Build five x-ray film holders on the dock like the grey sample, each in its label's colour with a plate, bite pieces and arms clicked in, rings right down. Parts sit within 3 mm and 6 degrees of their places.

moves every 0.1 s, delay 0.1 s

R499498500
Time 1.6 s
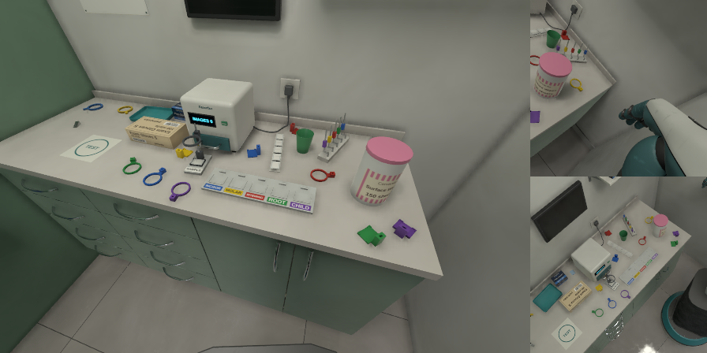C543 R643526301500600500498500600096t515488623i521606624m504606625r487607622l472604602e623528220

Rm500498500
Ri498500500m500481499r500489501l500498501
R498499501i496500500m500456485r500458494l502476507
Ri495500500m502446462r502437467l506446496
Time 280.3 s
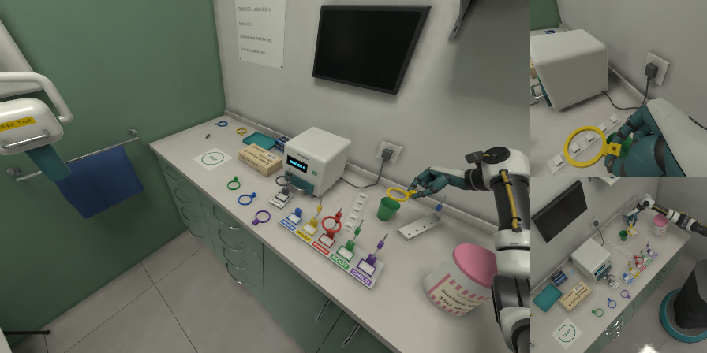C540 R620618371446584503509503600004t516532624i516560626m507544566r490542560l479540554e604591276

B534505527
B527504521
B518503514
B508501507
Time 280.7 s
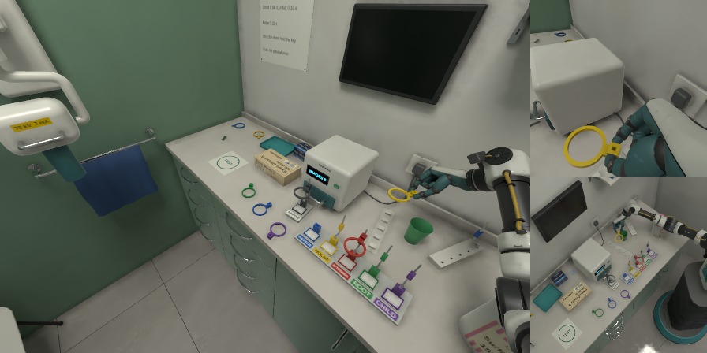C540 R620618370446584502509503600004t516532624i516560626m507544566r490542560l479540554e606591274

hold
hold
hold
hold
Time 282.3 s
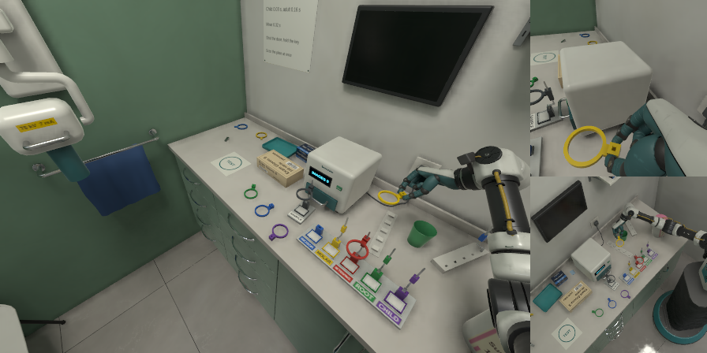C540 R607617368445583492490503599004t516532624i516560626m507544566r490542560l479540554e603594277

R453497488500482502500t502506499i500494498m499500500r500500499
R452496489501482502500t502507498i501493498m500500499r500500498l500501499
R451497489501482502500t500508497i501492497m500501497r500501498l500501498
R451498488501482502500t500509497i501491497r500501498
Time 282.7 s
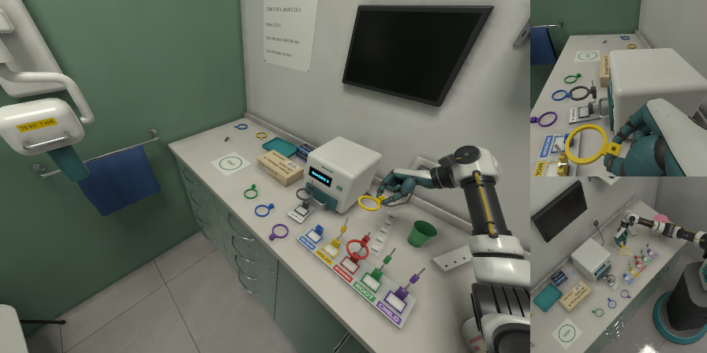C540 R587617363447582479465501594004t517533624i516559625m507544565r490542558l479541553e598599278

R453501487501482502500t500510497i501490497r499501498l500500498
R455503486501483502500t500509498i501492498m500500499
R464506487501485501500t500507498i501493498m500500499
R473509489501487501500t500503499i500496498
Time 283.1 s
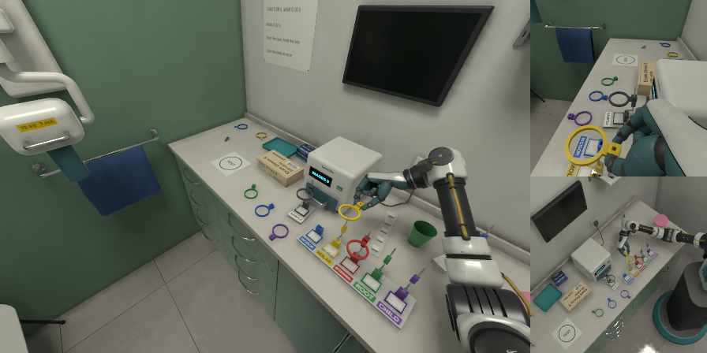C540 R570619358452581468443499582004t516533624i516559625m507545563r490543556l478541551e592605280

R484512492500491500500t500504499i501495498m500499501r500500501l500500501
R491512495500495500500i500496499m500499502r500499502l501500502
R496507497m500499503
Rr500499502l501499502
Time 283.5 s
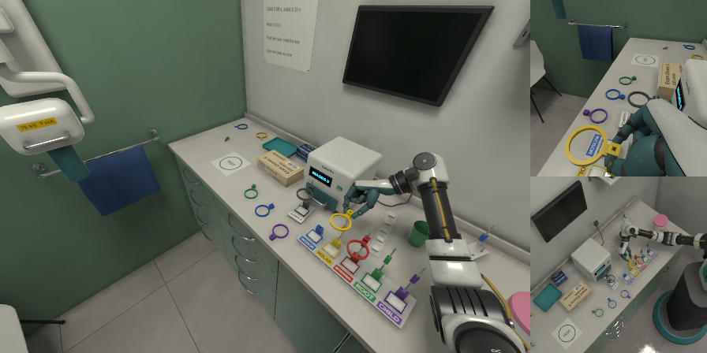C540 R565624356455581464436499577004t516532624i516560625m507544565r490542558l479541553e588607280

hold
hold
hold
R499500500500498502500
R499503500500497503500
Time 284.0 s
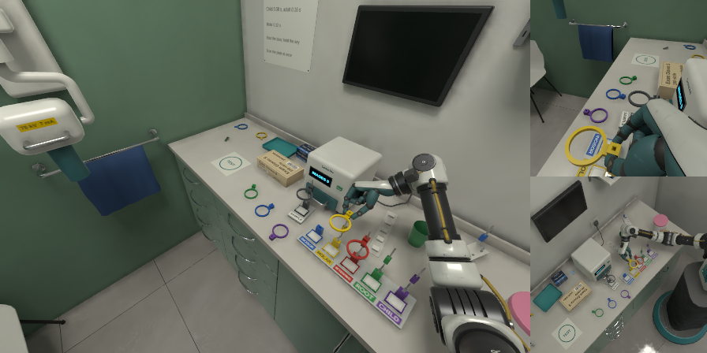C540 R565624356454581464436499577004t516532624i516560625m507544566r490541559l479540554e588607280

R499504500500497503500
R499504499
R499504499
R499505498
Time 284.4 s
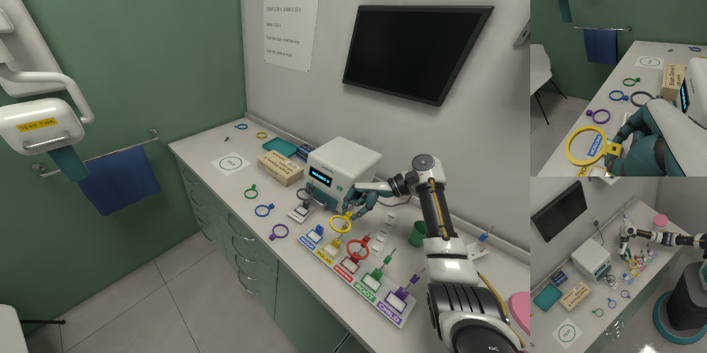C540 R566625356453580462434496575004t516532624i516560625m507544566r490541559l479540554e588607282

R499505498
R498505499
R498504499
R499504499
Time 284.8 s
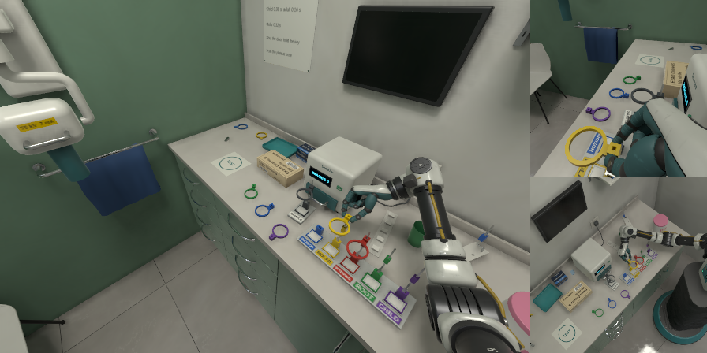C540 R565629356453580462434496575004t516532624i516560625m507544566r490541559l479540554e587608281

R499504499
R499504499
R499504499
R499504499
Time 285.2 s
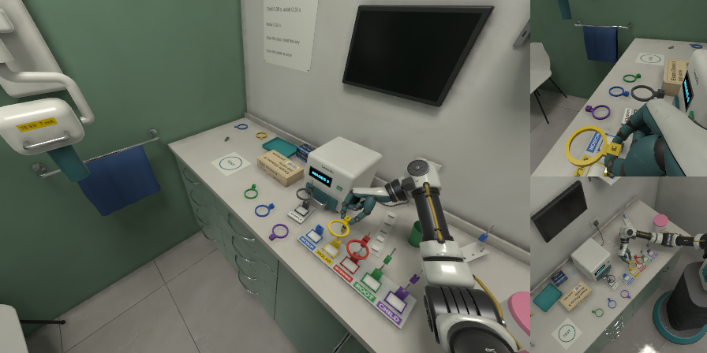C540 R566631356453580462434496575004t516532624i516560625m507544566r490541559l479540554e586608281

R498504499
R498504499
R499504499
R499504499t499504499i501495499
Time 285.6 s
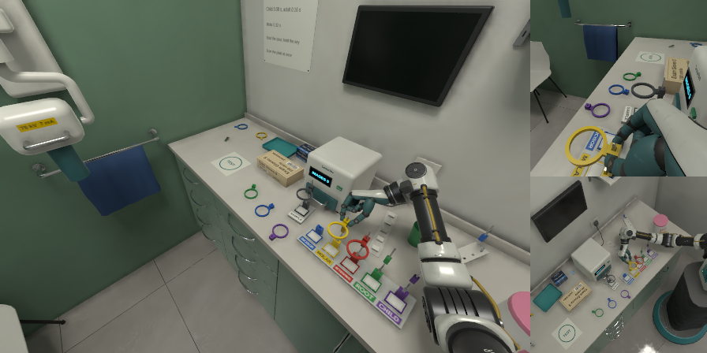C540 R565633356453580462434496575004t516532624i516560625m507544566r490541559l479540554e586609281

R499504499
R498504499
R498504499
R499504499
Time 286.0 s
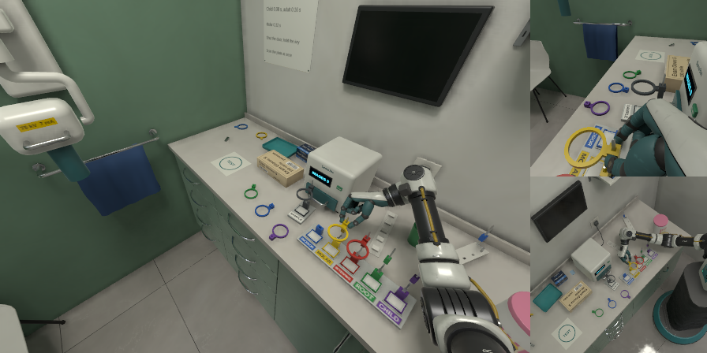C540 R566635356453580462434496575005t516532624i516559626m507544566r490541559l479540554e585609281

hold
hold
hold
Rt500503499i500498499
Rt500501500i500500501
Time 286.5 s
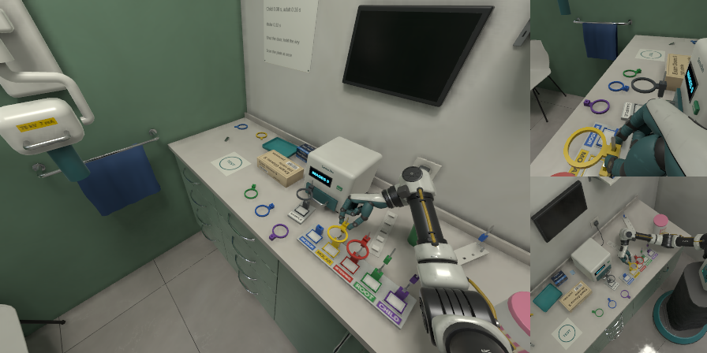C540 R566637356453580462434496575005t515532624i516559626m507544566r490541559l479540554e585609281

Rt500498500i500502500
Rt500497500i500503500
hold
Ri499503500
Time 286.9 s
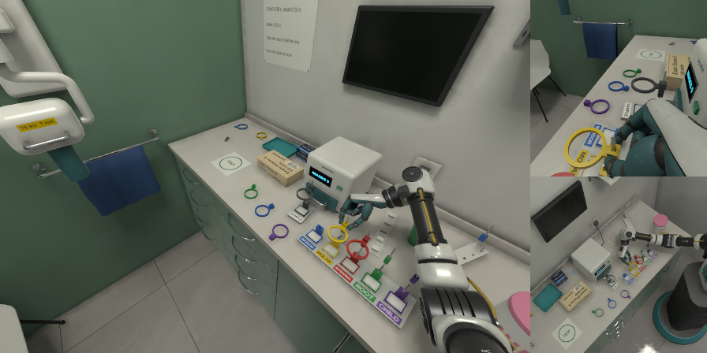C540 R566637356453580462434496575008t515530624i516561626m507544566r490541559l479540554e585609281

Rt500501500m500499503r500500502l500500502
Rm500498504l500500503
R499493498m500498504r500500502l500500503
R499485498m500500502r500500502
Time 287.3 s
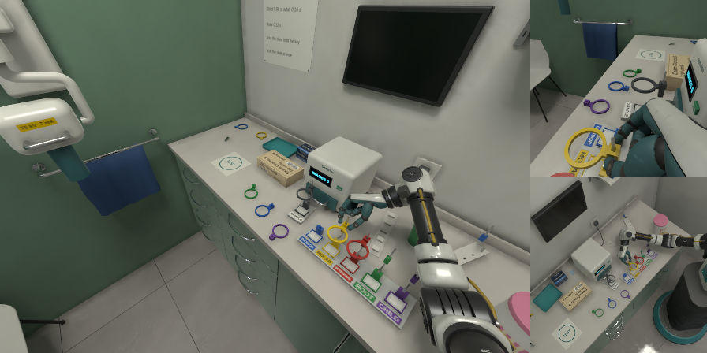C540 R566637356453580462434496575009t515529624i515564626m507543569r490541561l478540556e585609281

R507482503500504498500m499500502r500500502l500500502
R521486510498513495500r500500502
R537493513495522493500m500501502r500500502
R549500511493527492500l501499501
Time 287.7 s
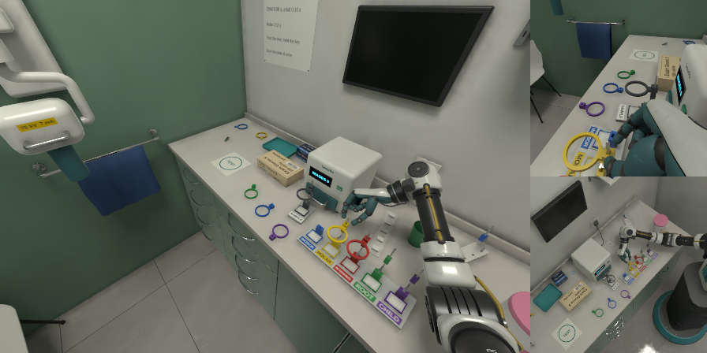C540 R571632359452581466443501582008t515530624i515564626m506542572r490541564l478540558e590607280

R555503506493528491500r500499501
R556502499493527491500m500501501r500499501
R556499493493526491500
R555497488492526491500m499501501
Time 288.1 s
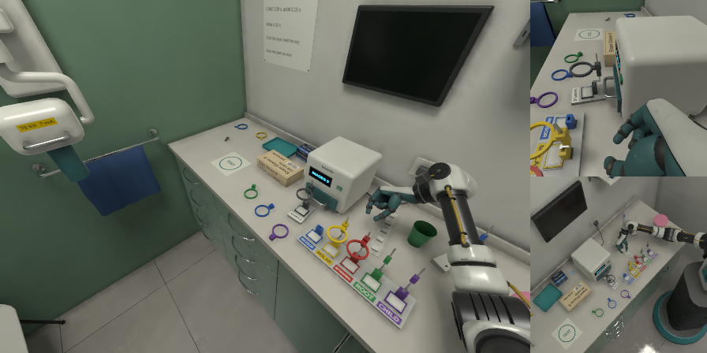C540 R591633361451583475475514596009t515530624i515564626m507543573r490541565l479539559e596604276

R553496484492524492500r500500501
R554495481493524493500
R553495480493523493500
R552496479493522492500
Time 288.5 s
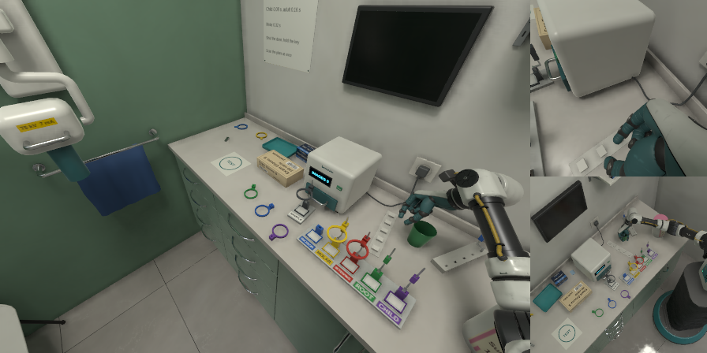C540 R615632356453586483512525596009t515530624i515564626m506544574r490540566l479539559e606599267

R552497478494522492500
R552497479495522492500
R553498480496523492500
R554500481497524492500
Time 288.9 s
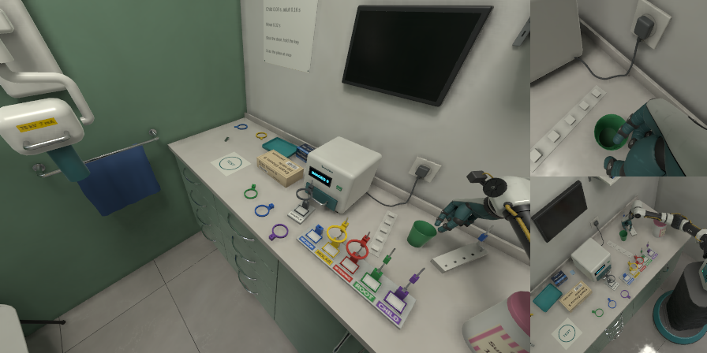C540 R640632347458591491549530582009t515530624i515564626m506544574r490540566l479539559e615592258

R554501482500524491500
R554502485502524491500
R552503489506525490500
R550504494510527490500
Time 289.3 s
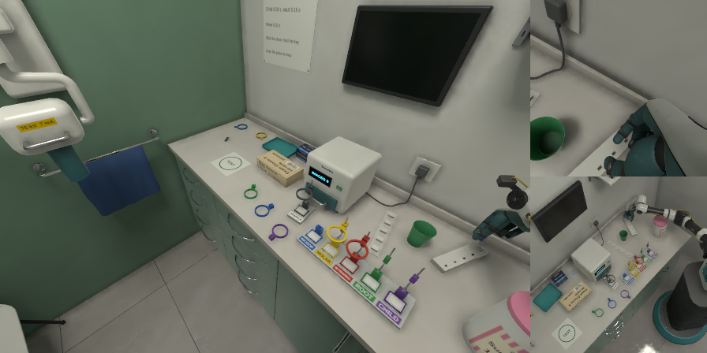C540 R661633342467594503574524563009t515530624i515564626m506544574r490540566l479539559e617589255

R543505499513525491500
R531506506515520493500
R518507510513514495500
R507508511510508497500
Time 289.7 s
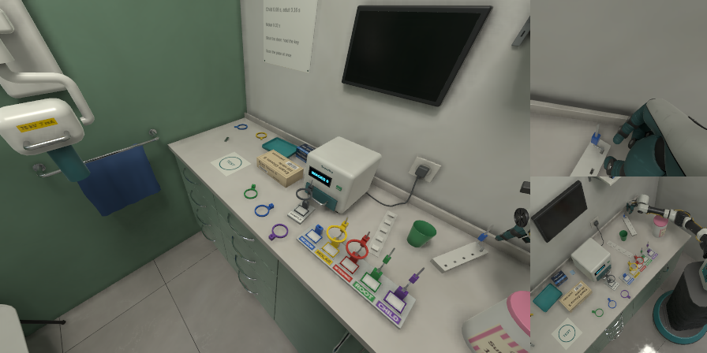C540 R680635342483595527593506537009t515530624i515564626m506544574r490540566l479539559e616591254

R500507509506504498500
hold
hold
R498498499
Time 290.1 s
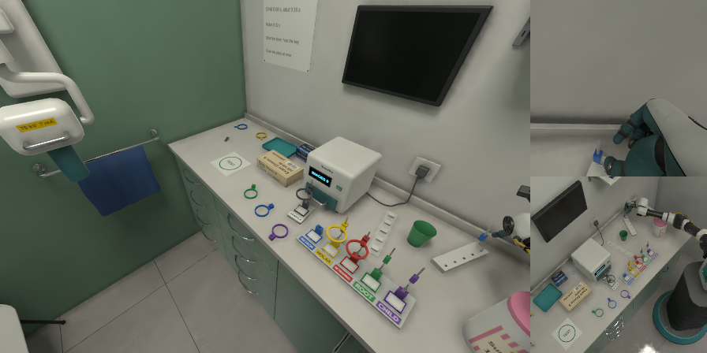C540 R682638346488592537596501530009t515530624i515564626m506544574r490540566l479539559e613595256

hold
R498500500
R497508503501498500500
R496516507501497499500
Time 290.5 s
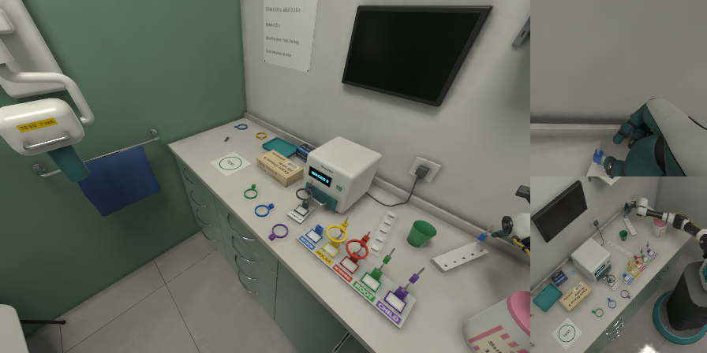C540 R682639347488592537595500531009t515530624i515564626m506544574r490540566l479539559e613595257

R496520508501497499500
R495519508
R496514506500499500500
R497509504
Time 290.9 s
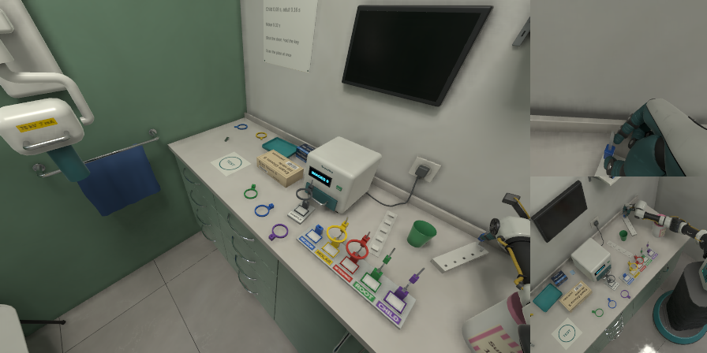C540 R681647350487592538594500533009t515530624i515564626m506544574r490540566l479539559e609598263

hold
R497499499500500499500
hold
hold
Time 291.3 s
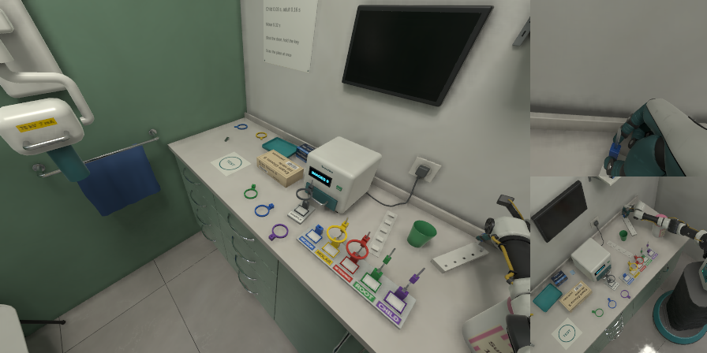C540 R681649351487592537594499534009t515530624i515564626m506544574r490540566l479539559e607599266

R498498498
Rt500505500i501493500
hold
Ri501493499
Rt499500500
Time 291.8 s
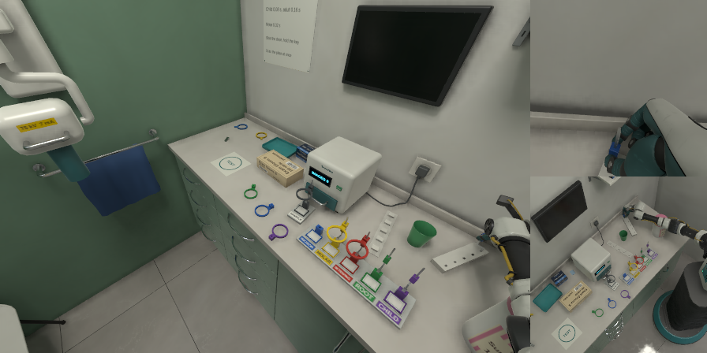C540 R681649351487592537594499534003t515533625i516559626m506544574r490540566l479539559e607599266

Rt500505498i501494498m500500499r500500499
Rt500510497i501490497m501500497r500500497l500500498
Rt501513496i501489496l501500497
Ri502489496m500500497r500500497
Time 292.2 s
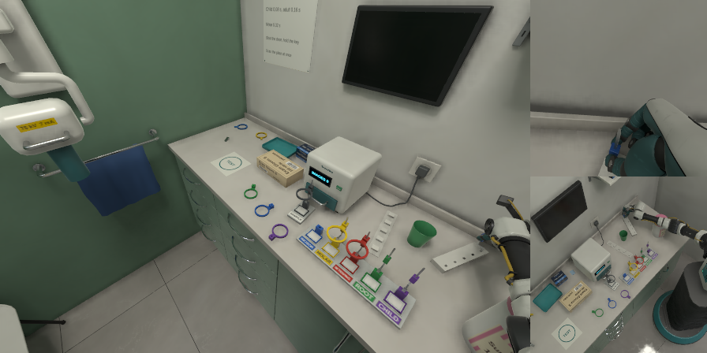C540 R681649351487592537594499534002t515533624i516557626m506544573r490540565l479539559e607599266

R498495499i502489496m500500497r500500497l501501497
R498490499m500500497r500500497
R498485500m500500497r500500497l500500498
R497482500m500500497r500501497l500500498
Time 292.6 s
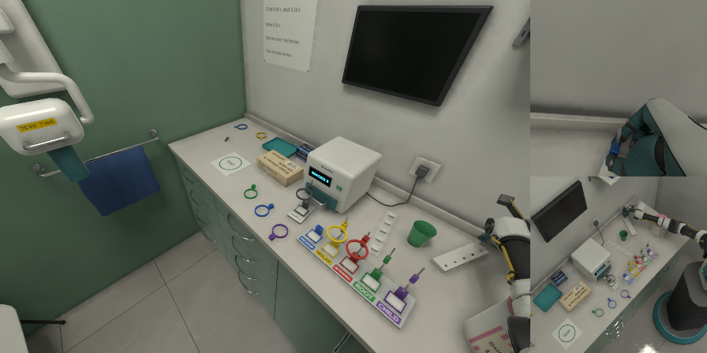C540 R681648351487592537594499534002t515534624i516557625m506544569r490540561l479540555e607598265

R497484499
Rm500500497r500501497l500501498
hold
Rt502512496m500500497r500501498
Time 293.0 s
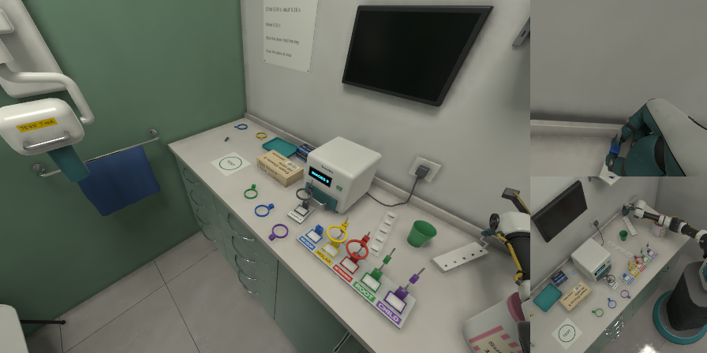C540 R681643351487592537594499534002t515534624i516557625m507544565r490541557l479540552e609597264

Rm500501498l500501499
R498496499
R496490498500501500500t502511497r499501499
R494484495499503501500
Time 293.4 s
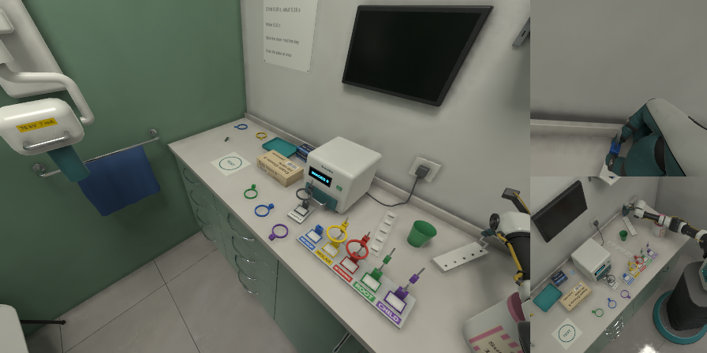C540 R681643351487592537594499534002t515534624i516557625m507545563r490542556l478542551e609597263

R489481490497507501500
R485481485495511501500
R479483482495514501500
R476485480495516500500
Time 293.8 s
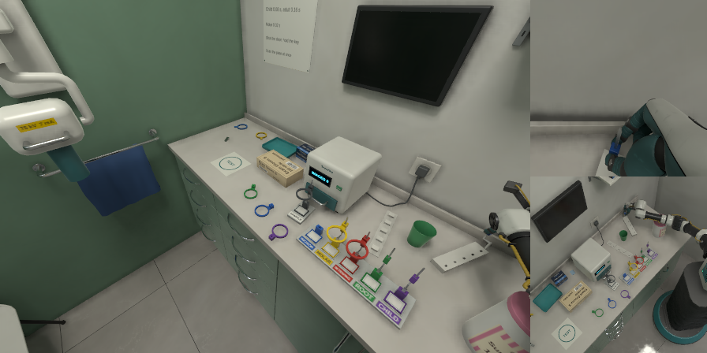C540 R676636347491593534597502522002t516534624i516557625m507545563r490543556l478542551e613596254

R474487479496517499500
R473488479497518498500
R473487478497517498500
R475488479497516499500
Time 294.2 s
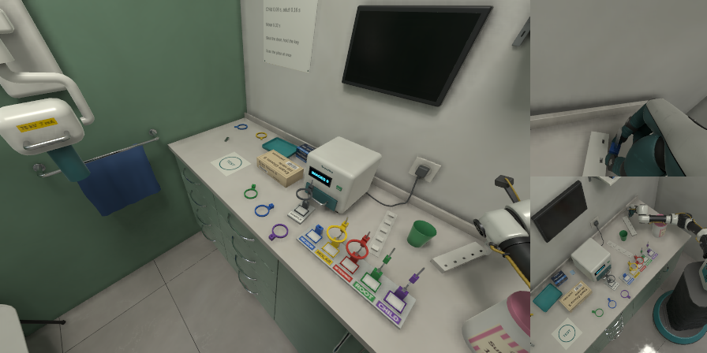C540 R666632339501595531600500497002t516534624i516557625m507545563r490543556l478542551e616595246

R478489482498513499500
R483491486498510499500
R490494491
R496497497499502501500
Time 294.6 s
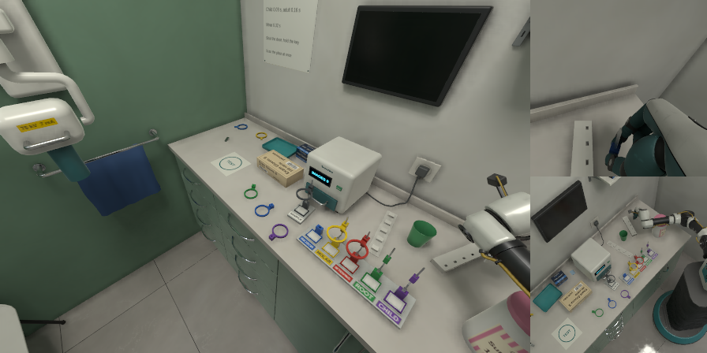C540 R659628332508596528598498481002t516534624i516557625m507545563r490543556l478542551e618593243

hold
R499499500
hold
B501502500
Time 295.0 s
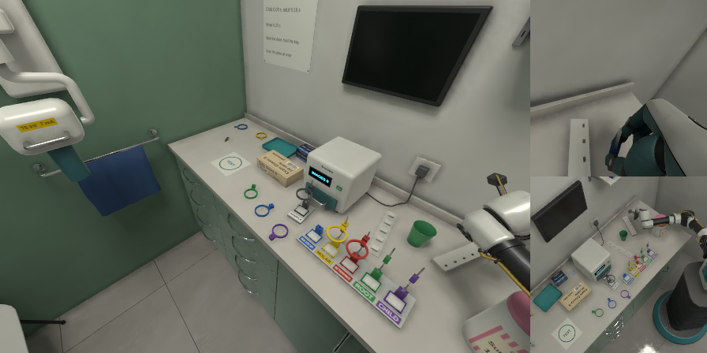C540 R659628332507596527598498480002t516534624i516557625m507545563r490543556l478542551e617593243

B504506499
B508513497
R496497501500500499500 B513520495
B517527493
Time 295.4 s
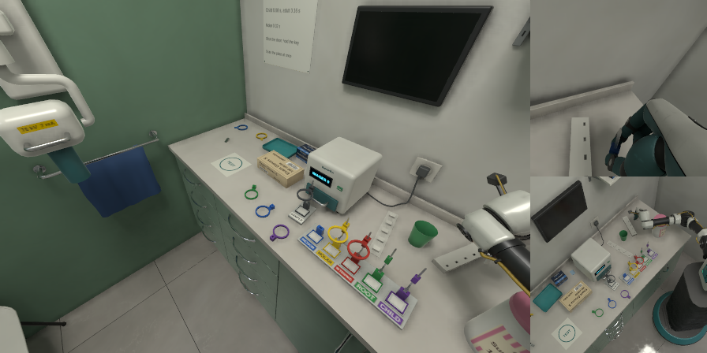C539 R658628332507596528598499480002t516534624i516557625m507545563r490543556l478542551e616593244

B522534491
R498499502 B525540490
B528545489
B531549489
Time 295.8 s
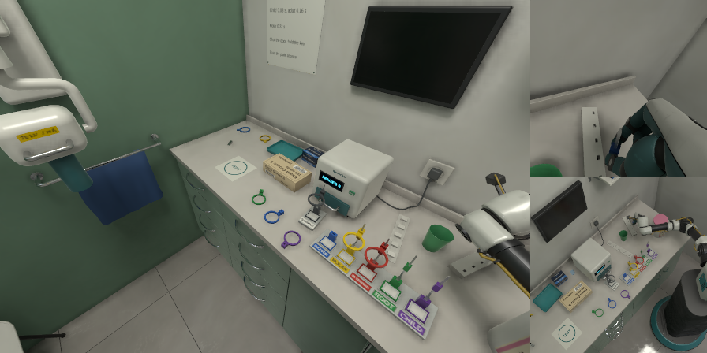C539 R658628332508596528598498480002t516534624i516557625m507545563r490543556l478542551e614593245

B534552488
B536556486
B537557485
B538560485
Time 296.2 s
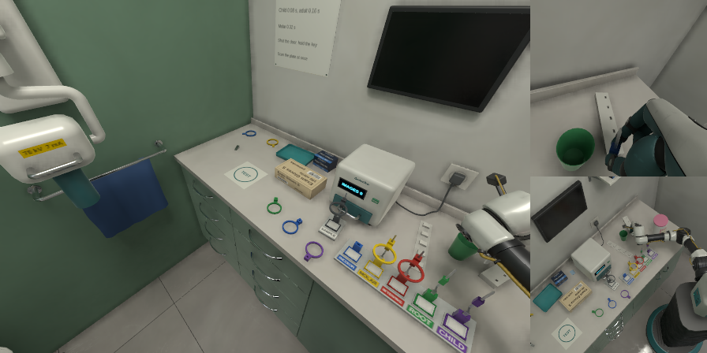C540 R658628332508596528598498480002t516534624i516557625m507545563r490543556l478542551e614593245

B538560486
B537559486
B537557486
B536555486
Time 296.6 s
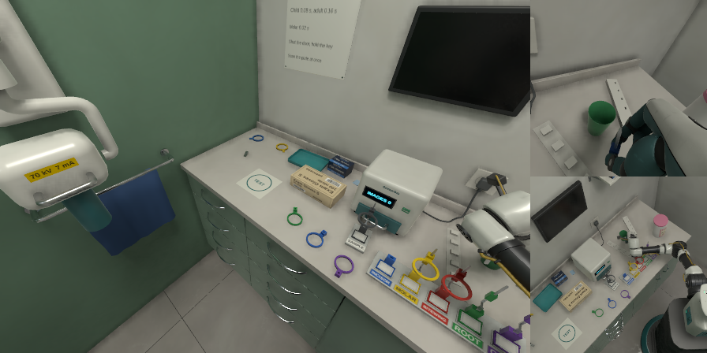C540 R659628332508596528598498480002t516534624i516557625m507545563r490543556l478542551e618593243

B535554487
B532550488
B528545489
B525540490
